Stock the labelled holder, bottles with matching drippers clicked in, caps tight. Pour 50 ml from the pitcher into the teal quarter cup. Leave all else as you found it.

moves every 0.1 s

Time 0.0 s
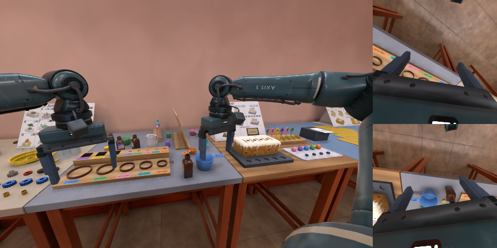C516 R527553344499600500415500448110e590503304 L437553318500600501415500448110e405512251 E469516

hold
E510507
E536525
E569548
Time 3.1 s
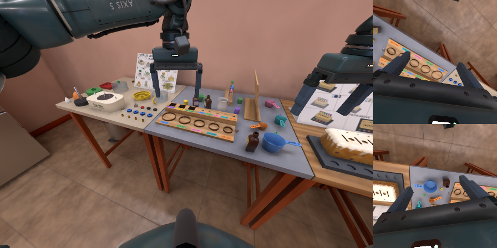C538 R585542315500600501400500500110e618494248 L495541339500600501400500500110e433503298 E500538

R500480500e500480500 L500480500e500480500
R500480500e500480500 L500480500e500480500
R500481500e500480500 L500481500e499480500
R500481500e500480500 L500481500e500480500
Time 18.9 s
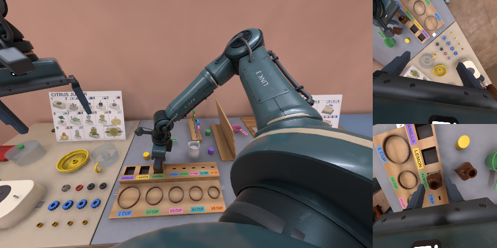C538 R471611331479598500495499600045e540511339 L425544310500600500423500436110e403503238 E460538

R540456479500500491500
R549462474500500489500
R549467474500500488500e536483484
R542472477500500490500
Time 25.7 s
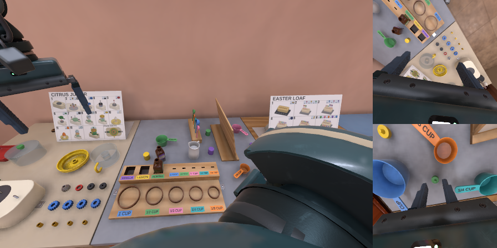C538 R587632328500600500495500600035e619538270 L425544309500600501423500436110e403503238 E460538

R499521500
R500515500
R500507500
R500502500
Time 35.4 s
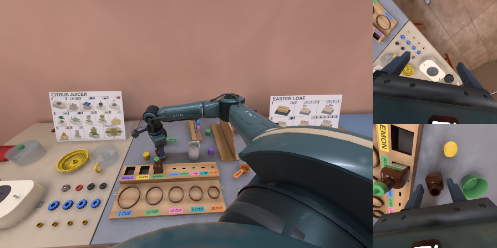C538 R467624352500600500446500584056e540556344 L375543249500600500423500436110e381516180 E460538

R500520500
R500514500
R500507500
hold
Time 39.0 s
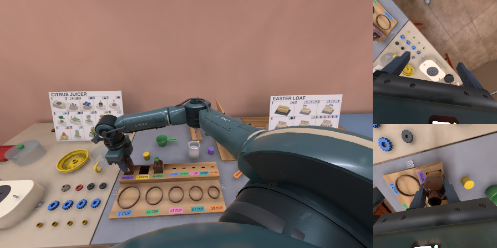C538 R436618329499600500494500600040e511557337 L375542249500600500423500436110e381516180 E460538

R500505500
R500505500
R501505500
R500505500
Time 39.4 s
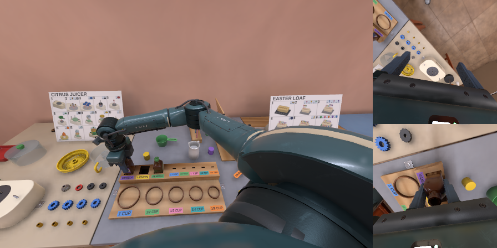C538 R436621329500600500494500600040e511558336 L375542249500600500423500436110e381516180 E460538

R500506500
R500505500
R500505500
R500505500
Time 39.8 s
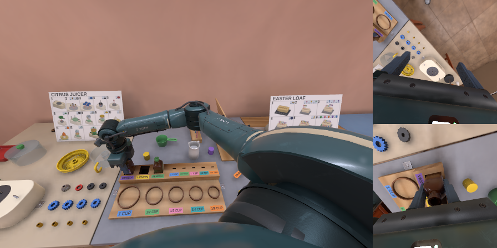C538 R436623329499600500495500600040e511559336 L375542249500600500423500436110e381516180 E460538

R500505499
R500504500
R500503500
R500504500
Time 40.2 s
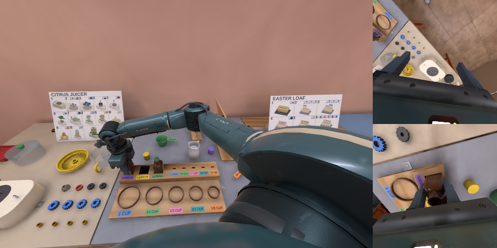C538 R436625329500600500495500600040e510560336 L375542249500600500423500436110e381516180 E460538

R500505500
R500500500
hold
hold
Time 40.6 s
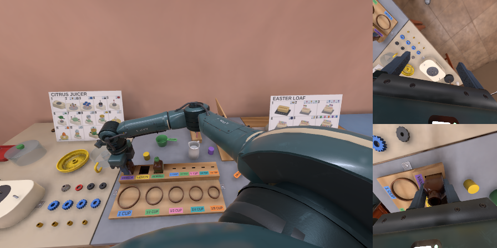C538 R436625329500600500494500600040e510560336 L375542249500600500423500436110e381516180 E460538

hold
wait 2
R500500500500500500511
hold
hold
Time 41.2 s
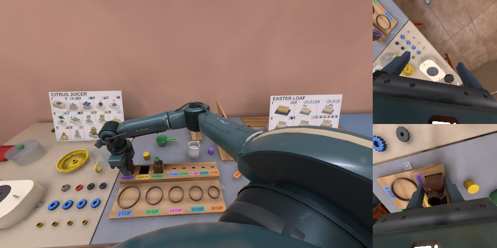C538 R436625329500600500495500600051e510560336 L375542249500600500423500436110e381516180 E460538

hold
R500499500
R500492500
R500483500
R500469500
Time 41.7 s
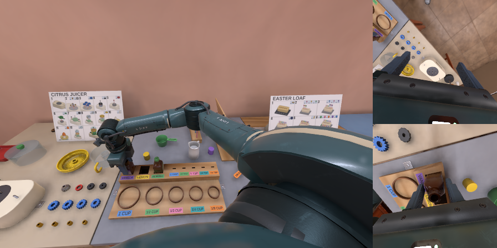C538 R436621329500600500494500600051e511558336 L375542249500600500423500436110e381516180 E460538

R502459504500500500538
R511461521500501500500
R520470538500503500500
R527483552500505500500
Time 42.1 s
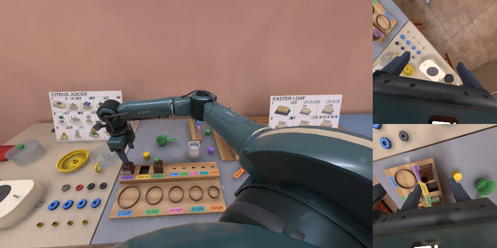C538 R440606337499600500496500600070e516550340 L375542249500600500423500436110e382516180 E460538

R530495557500506500500
R531505558500506499500
R530511557500506499500
R529518553500506500500
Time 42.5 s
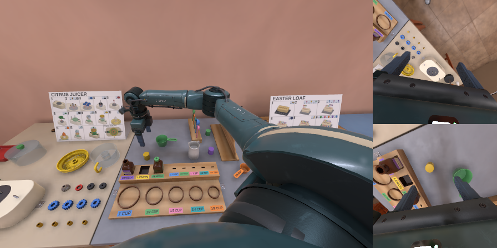C538 R453606362500600500505500600089e526550343 L375542249500600500423500436110e381516180 E460538

R526523548500505500500
R521526538501504499500
R515524529
R510518519501501500500
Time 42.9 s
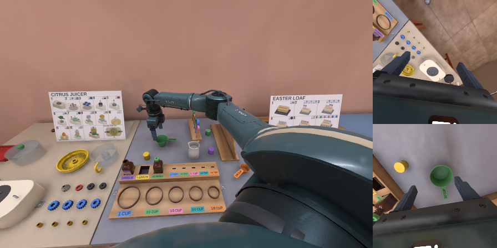C538 R462616379500600500511500599089e528554343 L375542249500600500423500436110e381516180 E460538

R506512511
R502506506
hold
R500501500
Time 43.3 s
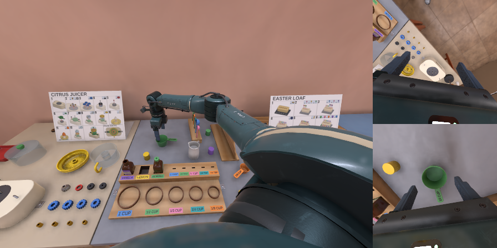C538 R464619382500600500512500599089e527555342 L375542249500600500423500436110e381516180 E460538

hold
hold
hold
R500507499
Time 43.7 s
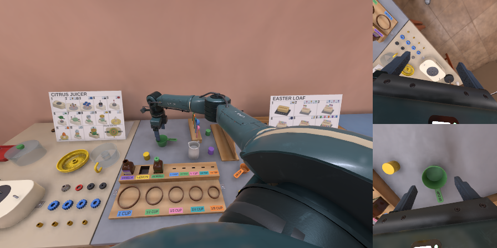C538 R464620382500600500512500599089e528555342 L375542249500600500423500436110e381516180 E460538

R501515499
R501522499
R500525499
R500522499
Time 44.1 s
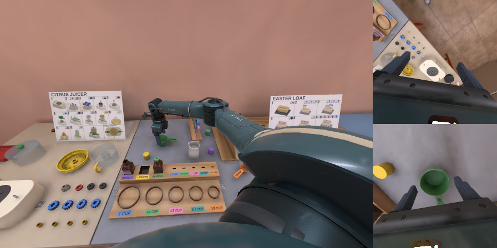C538 R464629381500600500512500599089e526559341 L375542249500600500423500436110e381516180 E460538

R500515500
R500507501500500500500
R500502500
hold
hold
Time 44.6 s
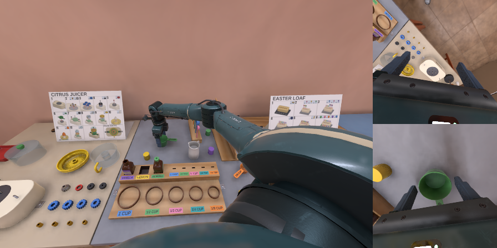C538 R464632381500600500511500599089e525561341 L375542249500600500423500436110e381516180 E460538

R501500500500500500460
R500500500500500500460
R500500500500500500460
R500500500500500500460
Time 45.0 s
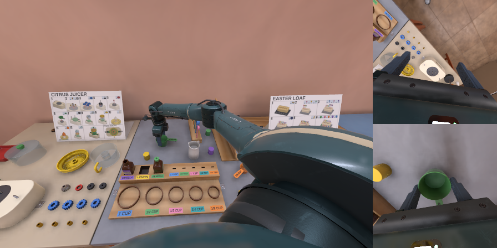C538 R464632381500600500511500599069e525561341 L375542249500600500423500436110e381516180 E460538

R500500500500500500460
R500500500500500500490
R500499500500500500490
R500492500500500500490
R500483500500501500500
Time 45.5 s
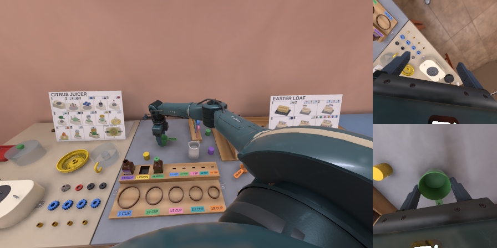C538 R464630381500600500512500599069e526560341 L375542249500600500423500436110e381516180 E460538

R500470496500504500500
R500460489499507500500
R501452478500512500500
R501451466500517500500
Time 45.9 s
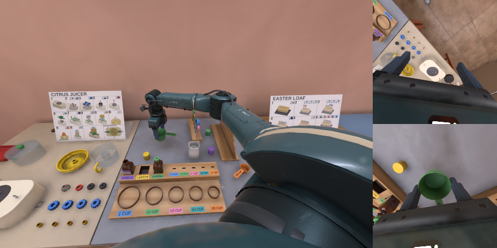C538 R464612375500600501525499597069e532553343 L375542249500600500423500436110e381516180 E460538

R502455456499522500500
R503460449499525499500
R503467444499527499500
R503473441499528499500
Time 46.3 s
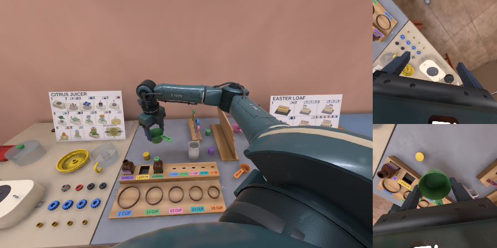C538 R466597353500600501558500581069e540547345 L375542249500600500423500436110e381516180 E460538

R503480438499529500500e505491501
R503485437499530500500e498494500
R503493435498530499500e494500500
R503502435498529499500e486504499
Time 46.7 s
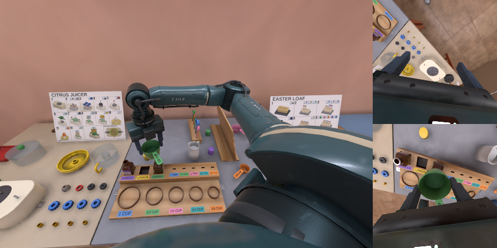C538 R467592326500600500587500549069e540545345 L375543249500600500423500436110e381516180 E460538

R503520439499527499500e485512499
R502533448499525500500e483517497
R502545463499522500500
R501551478499518500500
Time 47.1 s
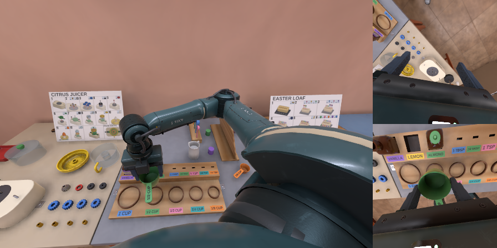C538 R468607307500600500599500516069e534552344 L375542249500600500423500436110e381516180 E460538

R500547490499513500500
R500539496500509500500
R500527499500505500500
R501517499500502500500
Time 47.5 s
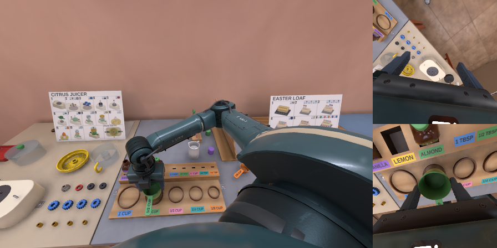C538 R468622306500600500600500505069e534561342 L375542249500600500423500436110e381516180 E460538

R500508500
R500503500
hold
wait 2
R500502500
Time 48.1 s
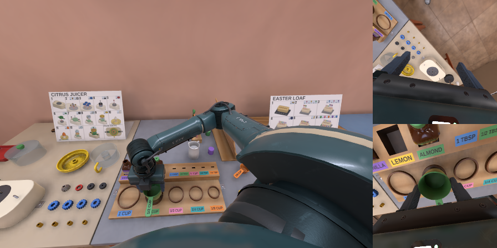C538 R468623306500600500600500505069e534562342 L375542249500600500423500436110e381516180 E460538

R499504499499501501500
R499506498
R499505499499500501500
R499505499
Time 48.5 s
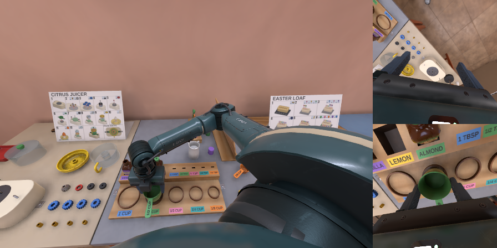C538 R468625305499600499600501504069e534563341 L375542249500600500423500436110e381516180 E460538

R500504500
R500505499
R500505500
R500506500
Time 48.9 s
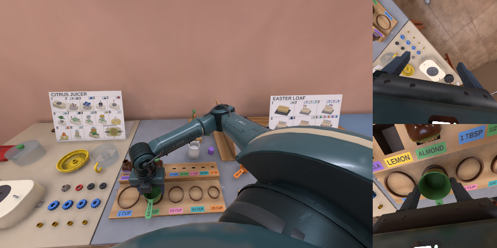C538 R468627305499600498600501504069e534564341 L375542249500600500423500436110e381516180 E460538

R500506500
R500505500
R500500500
hold
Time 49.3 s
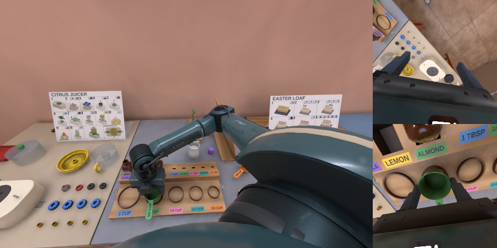C538 R468629305499600499600501504069e534565341 L375542249500600500423500436110e381516180 E460538

hold
hold
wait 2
R500500500500500500510
hold
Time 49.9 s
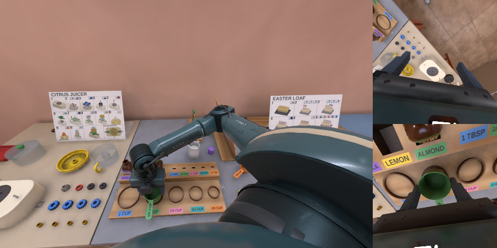C538 R468629305499600498600501504069e534565341 L375542249500600500423500436110e381516180 E460538

hold
hold
hold
R500494500
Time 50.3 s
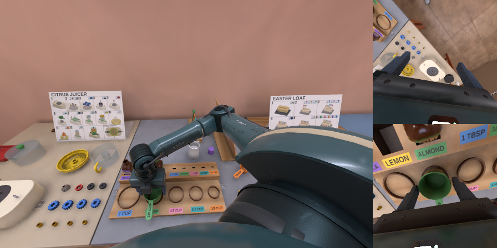C538 R468629305499600498600501504079e534565341 L375542249500600500423500436110e381516180 E460538

R500485501500500500460
R503470502500501500460
R507457504500501500460
R515448510501502500500
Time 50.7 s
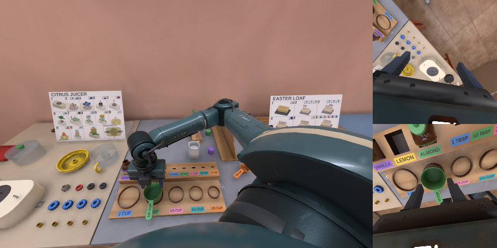C538 R470614306498600499600502503052e536560342 L375542249500600500423500436110e381516180 E460538

R525444515501503500500
R535446520501503499500
R541450523502503499500
R546456526502504499500
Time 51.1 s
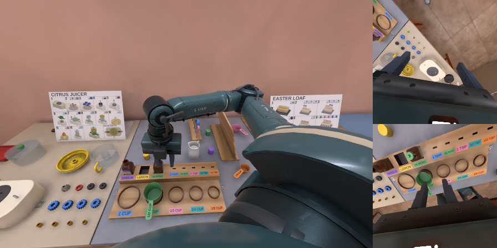C538 R485592315498600501600502498034e551548344 L375542249500600500423500436110e381516180 E460538

R550461528502505499500
R553465529502505499500
R555468530502505499500
R557472532502506499500
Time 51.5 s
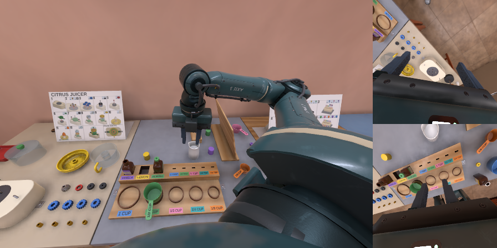C538 R507577327499600504600502491034e577541336 L375542249500600500423500436110e381516180 E460538

R558476533503506498500
R559479533503506498500
R560482533503506499500
R561485534503507499500
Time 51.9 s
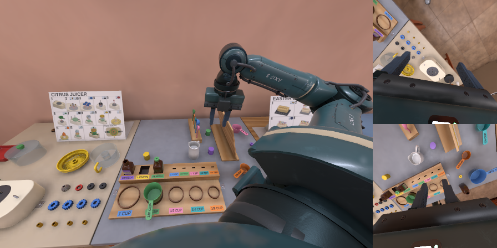C538 R532568341500600508598502482034e599539320 L375542249500600500423500436110e381516180 E460538

R561488534503507498500e530501464
R562492534502507498500e523504468
R562496534503506498500e518504471
R563502534503506498500e515499472
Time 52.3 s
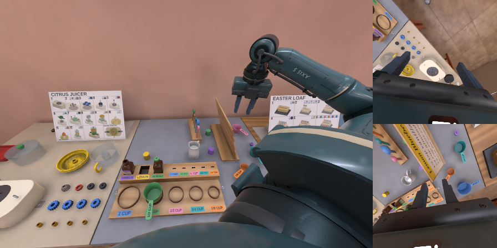C538 R558565355502599511596501473034e609540305 L375542249500600500423500436110e381516180 E460538

R562506534503506498500e512493475
R561514534503506498500e509493480
R559522533503506498500e506497486
R553535529503506499500e505500488
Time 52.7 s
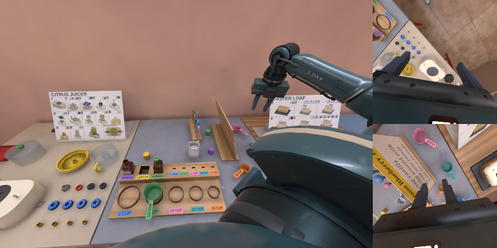C538 R583573368505599514593501464034e614538297 L375542249500600500423500436110e381516180 E460538

R546546525503505499500e504500490
R535557519502505498500e502500495
R525563513502505498500e501501498
R515566508502504498500e499501503
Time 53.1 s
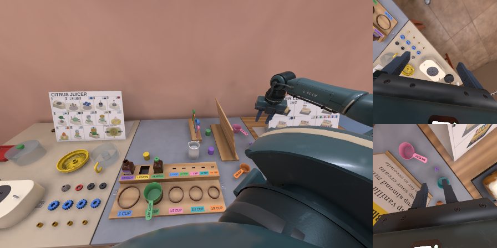C538 R597597375507599516590500457034e614538295 L375542249500600500423500436110e381516180 E460538

R509566504502503499500e498502506
R504560501502502499500e497503508
R502549501
R501536500501501499500
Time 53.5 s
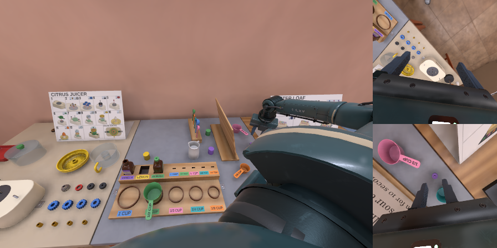C538 R598620376509598517589500455034e613539298 L375542249500600500423500436110e381516180 E460538

R501524500
R500513499
R500505499
hold
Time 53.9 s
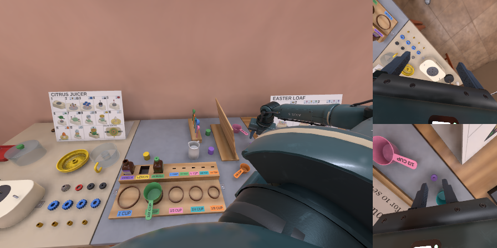C538 R598625376509598518589500455034e612539301 L375542249500600500423500436110e381516180 E460538

hold
R499508501
R498516503
R499523503500501501500
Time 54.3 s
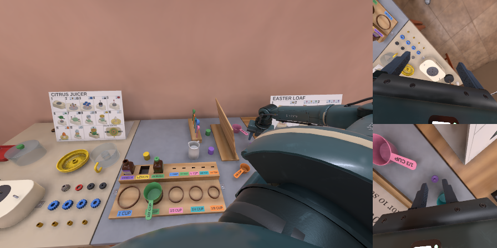C538 R598629377509598518589500454034e611540303 L375542249500600500423500436110e381516180 E460538

R500526503
R501522502500500500500
R500515501
R500507500
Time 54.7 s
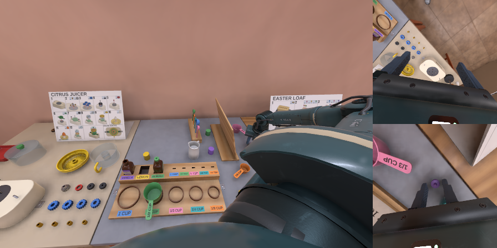C538 R598637378509598517589500454034e608541308 L375542249500600500423500436110e381516180 E460538

hold
hold
R500500500
R500500500500500500466
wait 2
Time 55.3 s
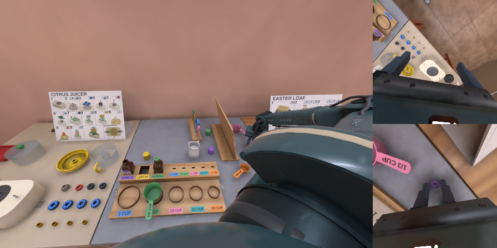C538 R598637378509598518589500454024e608541308 L375542249500600500423500436110e381516180 E460538

hold
hold
hold
R500499500
R500492500
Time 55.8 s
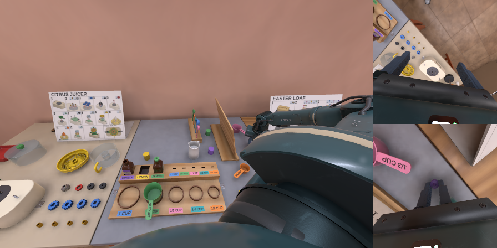C538 R598637378509598517589500454018e608541308 L375542249500600500423500436110e381516180 E460538

R500482501
R500468501e510499484
R499456500
R497445500
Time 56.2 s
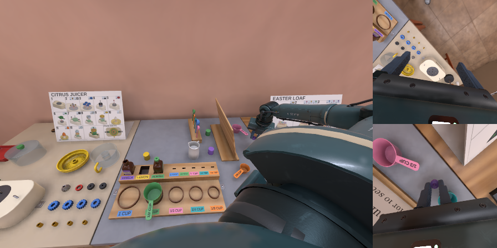C538 R598622378509598518589500454018e611540302 L375542249500600500423500436110e381516180 E460538

R495437499
R489435497e506500486
R482437495
R472441492
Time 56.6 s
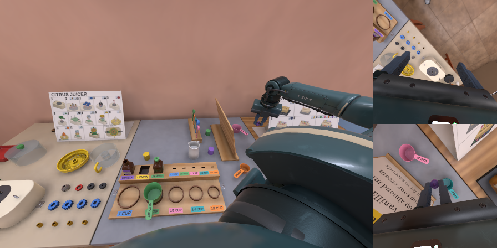C538 R592595376509598518589501454018e614539296 L375542249500600500423500436110e381516180 E460538

R462448489
R451458486
R444467484
R439476482e488504526
